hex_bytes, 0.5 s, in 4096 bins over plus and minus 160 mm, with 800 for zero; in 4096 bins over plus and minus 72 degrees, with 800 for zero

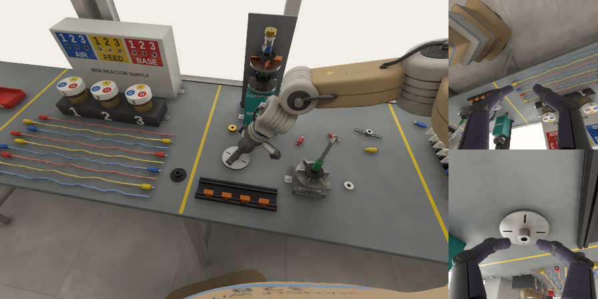R 37 541 406, -34 91 24, -58 0 -81, 38, tips 0 -27 130, 0 27 131. L -376 297 157, 13 97 22, -86 0 52, 33, tips 0 25 146, 0 -25 147. Base. Head -14 52. Camera 566, 0 79 61, 100 0 0

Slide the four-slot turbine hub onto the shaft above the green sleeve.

8377FF872800800800B658008317FB8007DA7FF800800800800800800BB1800800800800800800800800800800800
